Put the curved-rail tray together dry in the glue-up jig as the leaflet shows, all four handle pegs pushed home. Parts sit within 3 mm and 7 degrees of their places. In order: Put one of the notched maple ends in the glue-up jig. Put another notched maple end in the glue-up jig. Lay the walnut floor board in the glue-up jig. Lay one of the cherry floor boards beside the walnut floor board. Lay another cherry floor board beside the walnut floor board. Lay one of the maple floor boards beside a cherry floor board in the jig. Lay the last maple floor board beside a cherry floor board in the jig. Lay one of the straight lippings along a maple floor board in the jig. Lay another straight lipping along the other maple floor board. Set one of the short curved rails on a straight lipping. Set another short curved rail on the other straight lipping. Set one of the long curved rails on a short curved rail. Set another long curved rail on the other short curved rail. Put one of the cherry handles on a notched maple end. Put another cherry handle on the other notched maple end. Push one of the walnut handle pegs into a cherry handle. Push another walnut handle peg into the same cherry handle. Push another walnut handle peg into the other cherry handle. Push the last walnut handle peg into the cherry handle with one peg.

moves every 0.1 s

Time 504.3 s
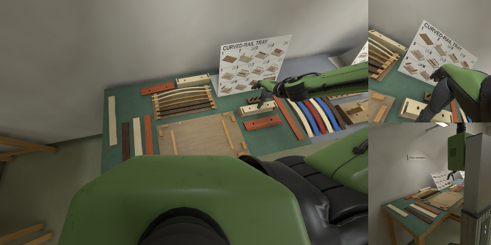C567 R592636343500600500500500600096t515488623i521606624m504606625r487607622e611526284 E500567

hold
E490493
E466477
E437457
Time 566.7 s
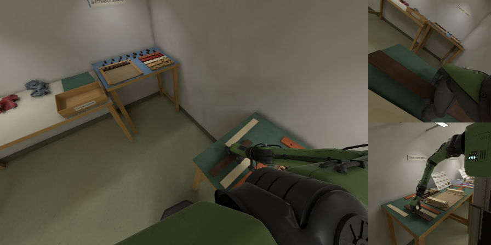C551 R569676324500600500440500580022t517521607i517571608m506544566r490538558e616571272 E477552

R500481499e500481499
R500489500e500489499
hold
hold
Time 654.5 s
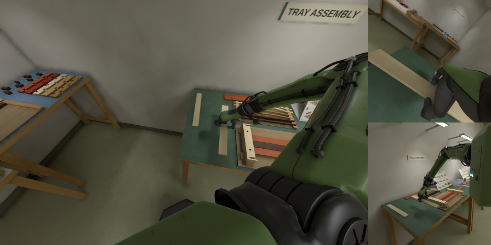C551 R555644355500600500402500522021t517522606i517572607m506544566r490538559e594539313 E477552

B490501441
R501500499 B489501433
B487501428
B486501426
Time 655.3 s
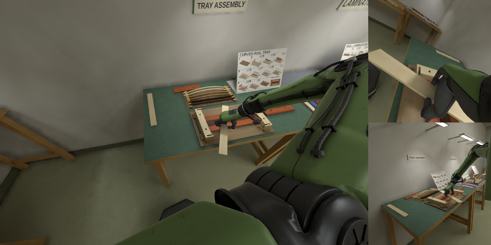C551 R555644355500600500402500522021t517522606i517572607m506544566r490538559e594539314 E477552

B492501451
R499499500 B494500463
B496500476
B498500489
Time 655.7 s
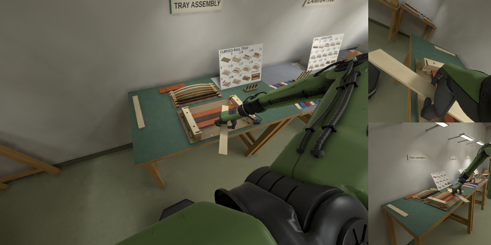C551 R555644355500600500402500522021t517522606i517572607m506544566r490538559e596539312 E477552

R498499501
hold
R499500500
hold
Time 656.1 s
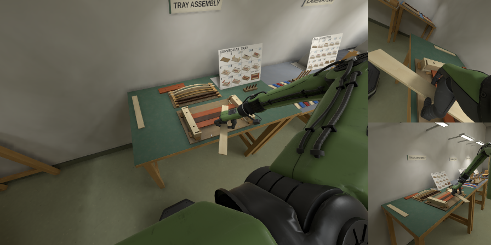C551 R555644355500600500402500522021t517522606i517572607m506544566r490538559e596539312 E477552

hold
hold
hold
R500499503501505500500
R501499507502510501500
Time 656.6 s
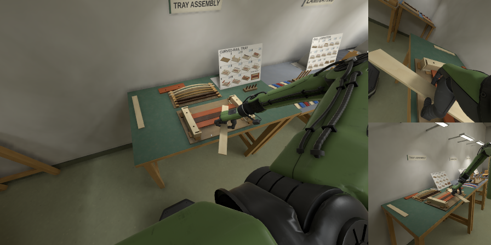C551 R555644356500600501403500525021t517522606i517572607m506544566r490538559e596539311 E477552

R502499509503513502500
R503499510503515502500
R503498511503517503500
R503498511503517503500
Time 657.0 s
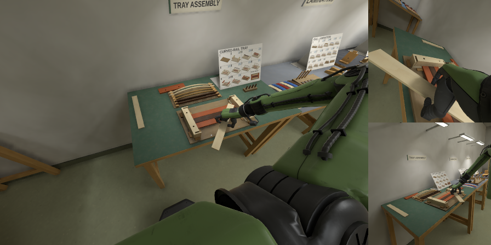C551 R556644360498600504409497542021t517522606i517572607m506544566r490538559e601542307 E477552

R503498510503516503500
R503497510502516503500
R502497510502516504500
R503497509503516504500
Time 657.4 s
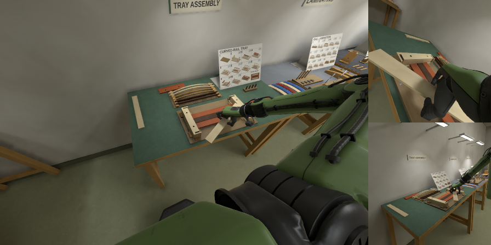C551 R557643365494599509425490565021t517522606i517572607m506544566r490538559e605545302 E477552

R503497509503516505500
R503496508502516505500
R503496508502516505500
R503496508502516505500
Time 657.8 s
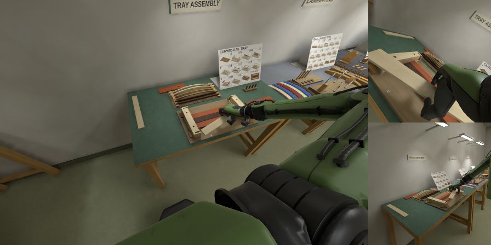C551 R559641369490598514444482581021t517522606i517572607m506544566r490538559e608549298 E477552

R503496507502516506500
R504496506502515506500
R503497504502511504500
R501498503501507503500
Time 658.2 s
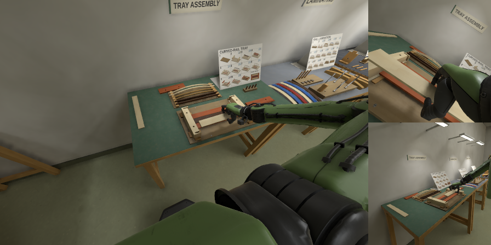C551 R560640372486597520463476590021t517522606i517572607m506544566r490538559e610554294 E477552

R500499502
R499499501501501500500
hold
R500499499500500500500
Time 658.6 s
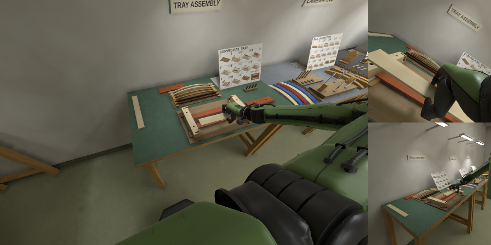C551 R560639372485597521466475591021t517522606i517572607m506544566r490538559e611555293 E477552

hold
R500500500
hold
R499500500499500500500
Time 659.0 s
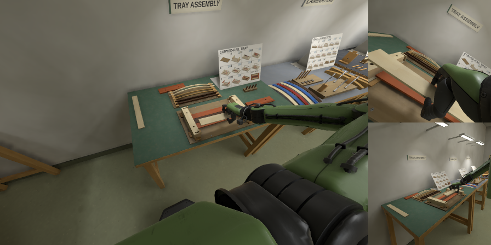C551 R560640372485597521466475591021t517522606i517572607m506544566r490538559e611555293 E477552

hold
R499500499
R499500499
hold
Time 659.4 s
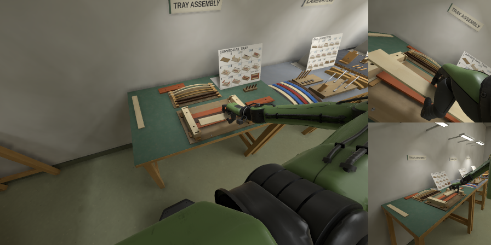C551 R560640372485597520466476591021t517522606i517572607m506544566r490538559e610554294 E477552

hold
R500502500
R500508500e499508501
R500517500e500516500
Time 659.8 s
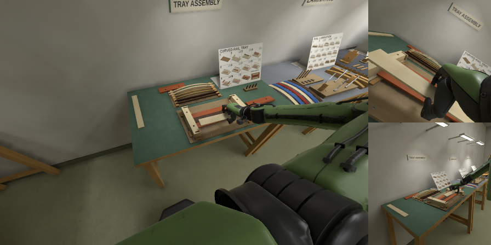C551 R560640372485597520466476591021t517522606i517572607m506544566r490538559e610553294 E477551

R499523501e500522500
R499524501e500523500
R499520501e499520502
R499513501e499513502
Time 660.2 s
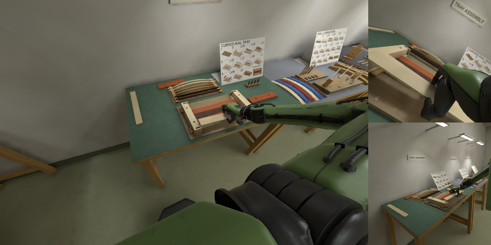C551 R560640372485597520466476591021t517522606i517572607m506544566r490538559e610553294 E477552

hold
hold
hold
R500500499
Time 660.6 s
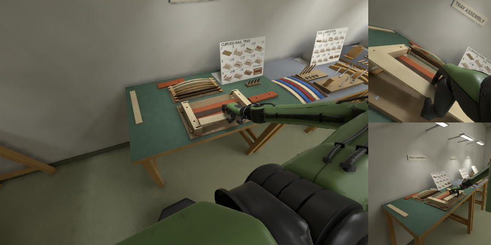C551 R560639372485597520466476591021t517522606i517572607m506544566r490538559e610554294 E477552

hold
hold
R501500500
hold
R502500500
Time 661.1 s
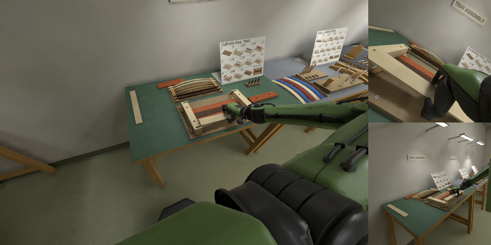C551 R560640372485597520466476591021t517522606i517572607m506544566r490538559e610554294 E477552

hold
hold
hold
R500501501
R500507501e500508500
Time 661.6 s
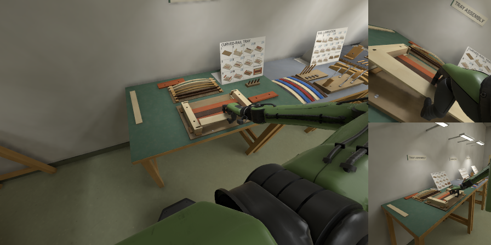C551 R561640372485597520466476591021t517522606i517572607m506544566r490538559e610554294 E477552

R500514500e500516500
R500518500e500519500
R500517501500501500500e500518500
R500510501e500511500
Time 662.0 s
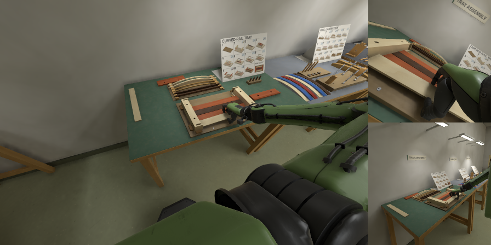C551 R561640372485597520466476591021t517522606i517572607m506544566r490538559e611555294 E477552

hold
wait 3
Rt500505498i501494498
Rt500501500i500498500
Rt500499500i500501500
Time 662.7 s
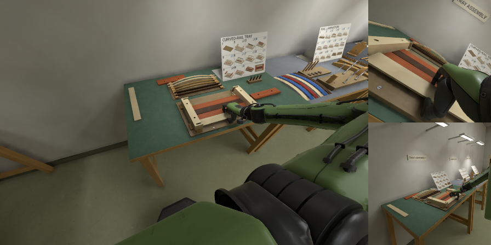C551 R561640373485597520467476591021t518521606i517572607m506544566r490538559e610554294 E477552

Rt500497500i500502500
Rt499496500i500503500
Rt499496501i499504500
Rm500500504r500501504
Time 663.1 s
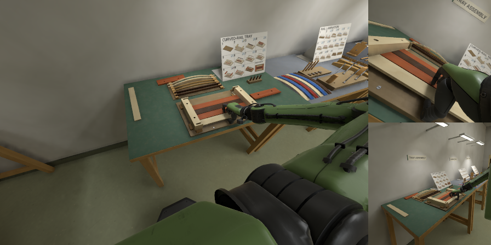C551 R561640373485597520467476591027t517517607i517576607m506544566r490538559e610554294 E477552

Rm500500506r500501505
Rm500500506r500501505
Rt499500500m500500504r500501503
Rr500501502
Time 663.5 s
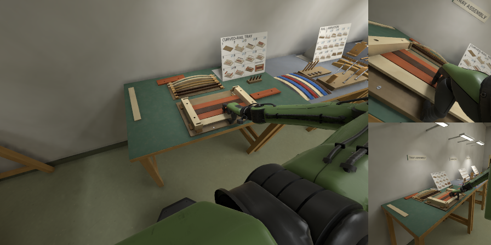C551 R561640373485597520467476591029t516516607i516577607m506544573r490539564e610554294 E477552

hold
Rm500500501
Rr500500501
R499499500
R499497500
hold
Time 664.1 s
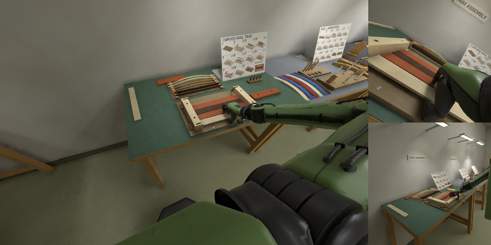C551 R560639373485597520467476591029t516516607i516577607m506543574r490540566e610554294 E477552

R500499499
hold
hold
R501499501503500501500
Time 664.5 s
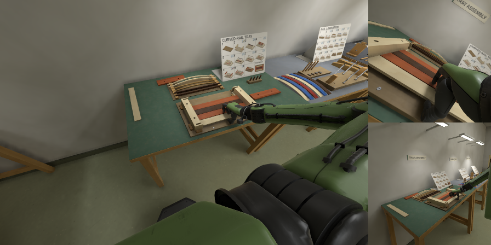C551 R560640373485597520467476591029t516516607i516577607m506543574r490540566e610554294 E477552

R501499502506500503500
R500499503507500504500
R498500503506500503500
R498500502504500502500
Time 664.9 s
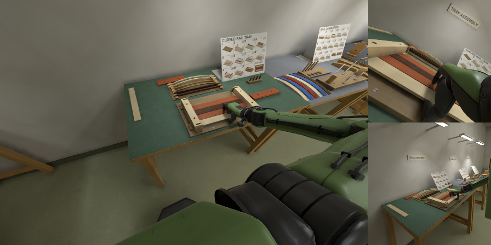C551 R560639374481594529468466589029t516516607i516577607m506543574r490540566e613564287 E477552

hold
hold
hold
hold
R500500499499500499500
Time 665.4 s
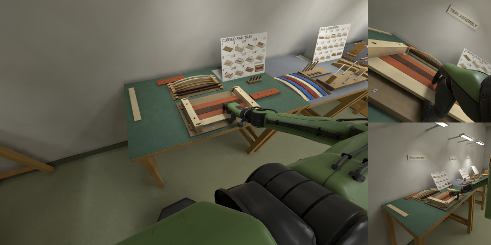C551 R560639374480594530469466588029t516516607i516577607m506543574r490540566e613566286 E477552

hold
R499500499499500499500
R500500499
R500500499499500500500
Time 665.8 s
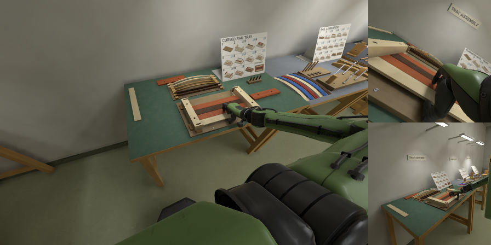C551 R560640374482594528468467589029t516516607i516577607m506543574r490540566e613564287 E477552

hold
hold
hold
R500495500e500495500
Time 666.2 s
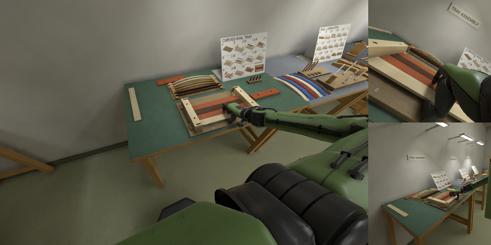C551 R560640374481594528468468589029t516516607i516577607m506543574r490540566e613564287 E477552

R500487500e500487500
R500479500e500479501
R500474499e499474503
R500472499e499471504
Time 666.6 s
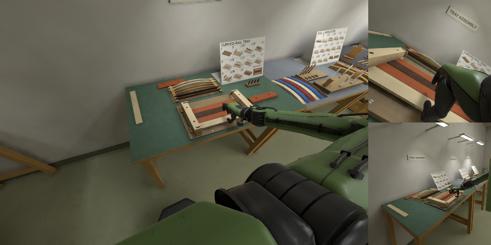C551 R560639374482594527468468589029t516516607i516577607m506543574r490540566e613564288 E477552

R500474499e499474503
R501477498e500478500
R501482498e501484496
R501489498e501492496
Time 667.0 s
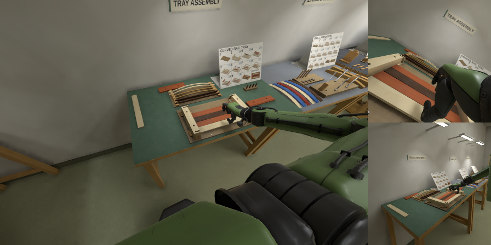C551 R560639374482594528468468589029t516516607i516577607m506543574r490540566e613564288 E477551

hold
hold
hold
hold
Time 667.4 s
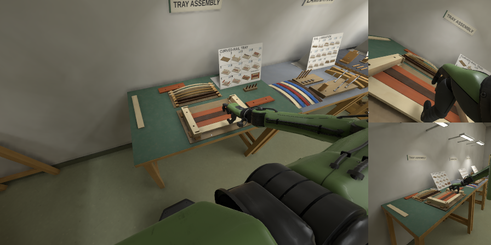C551 R560640374481594528468468589029t516516607i516577607m506543574r490540566e613564287 E477552

hold
B501500503
B502500510
B504500520
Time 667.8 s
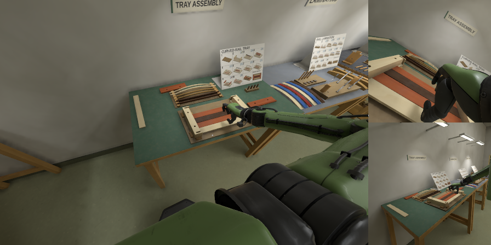C551 R560640374481594528468467589029t516516607i516577607m506543574r490540566e613564287 E477552

B507500530
B509500539
R498500501 B511500547
B513501555
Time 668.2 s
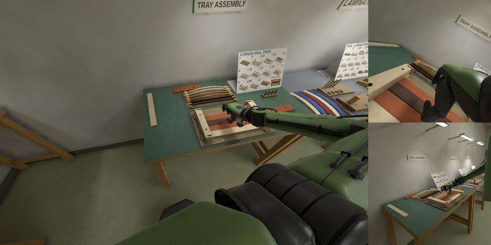C551 R560640374481594528468467589029t516516607i516577607m506543574r490540566e614564285 E477552

B515501562
B516501568
B517501572
B517501576
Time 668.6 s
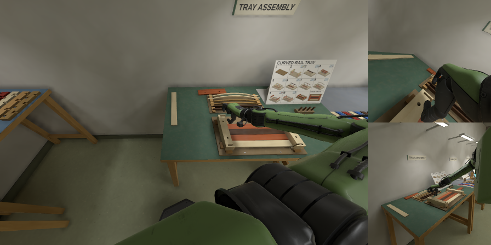C551 R560640374481594528468467589029t516516607i516577607m506543574r490540566e613564287 E477552

B518501579
B519502582
R498500500 B520502583
B519502581
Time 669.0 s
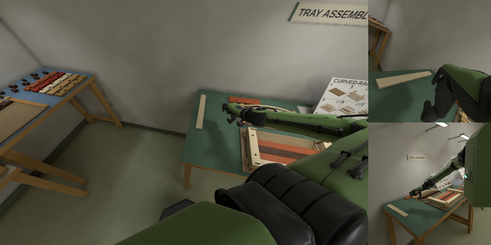C551 R560639374481594528468468589029t516516607i516577607m506543574r490540566e615563283 E477552

B519502579
B518502577
R500499499 B517501573
B516501568
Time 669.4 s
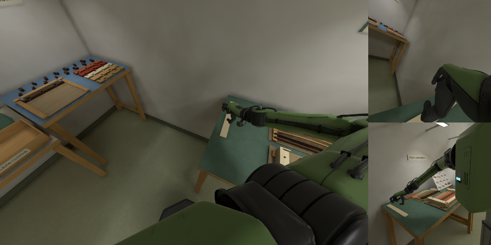C551 R560639374482594528468468589029t516516607i516577607m506543574r490540566e615563284 E477552

B515501563
B513501557
B511501549
B510501541
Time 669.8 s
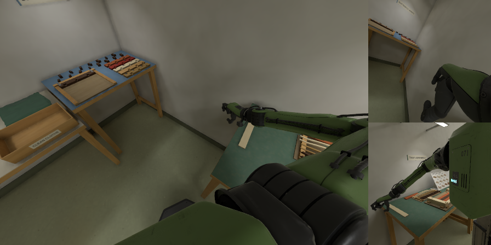C551 R560639374482594528468468589029t516516607i516577607m506543574r490540566e614563285 E477552

R501499499 B508501532
B505501523
R501500499 B503501513
R501500499
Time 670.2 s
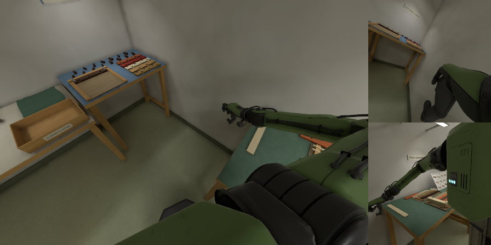C551 R560640374482594528468468589029t516516607i516577607m506543574r490540566e613564287 E477552

hold
hold
R500500500
hold
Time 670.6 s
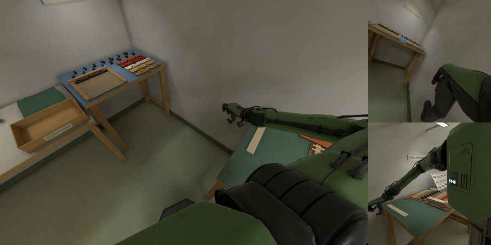C551 R560640374481594528468467589029t516516607i516577607m506543574r490540566e613564287 E477552

hold
R512506501499500498500t500499500i500501500 B500500500
R526512502497500497500
R537515503495499496500
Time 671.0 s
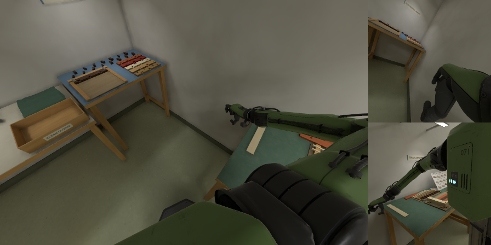C551 R568643374484596525467471590030t516515607i516578607m506543574r490540566e613563288 E477552

R543516501495497495500
R545515499495496494500
R546512496495494493500
R545508493494492493500
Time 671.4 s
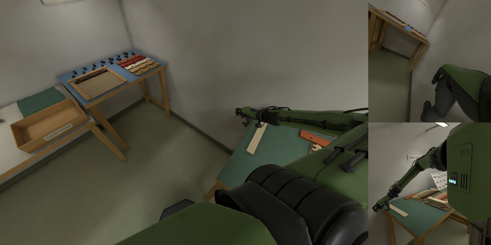C551 R588649373491598517458481589030t516515607i516578607m506543574r490540566e612560290 E477552

R544505490494490494500
R541502489495488494500
R537498487495487494500
R532494485495486495500
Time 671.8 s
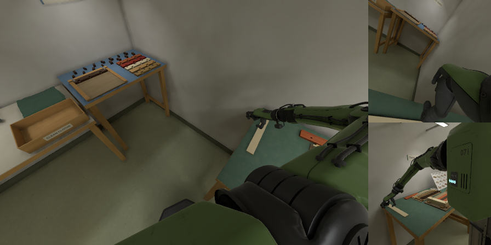C551 R603650368496600509443491582030t516515607i516578607m506543574r490540566e611557292 E477552

R529491484495485496500
R525489483495484497500
R522488484495485498500
R515490488496488499500
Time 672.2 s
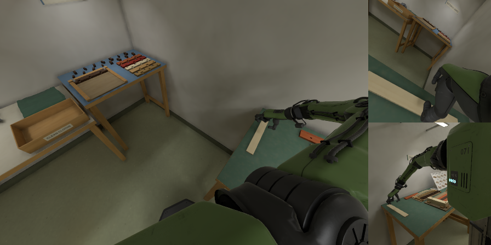C551 R616645361500600501425499566030t516515607i516578607m506543574r490540566e610555295 E477552

R508493492498492500500
hold
hold
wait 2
R500500500
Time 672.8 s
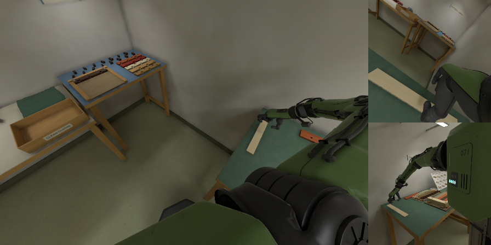C551 R617643359500600500421500562030t516515607i516578607m506543574r490540566e609554296 E477552

R500504500e500504501
R500512499e500512501
R500521500e500518500
R500526501e500522500
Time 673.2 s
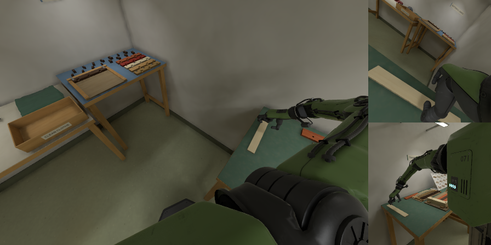C551 R617644359500600500422500562030t516515607i516578607m506543574r490540566e610555296 E477551

R500526501e500523500
R500523500e500522500
R500517500e499521502
R500509501e499512502
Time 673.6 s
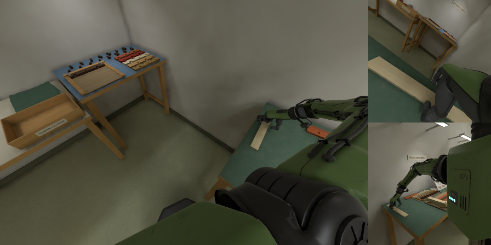C551 R617644359500600500422500562030t516515607i516578607m506543574r490540566e609555296 E477552

R500502501
hold
hold
hold
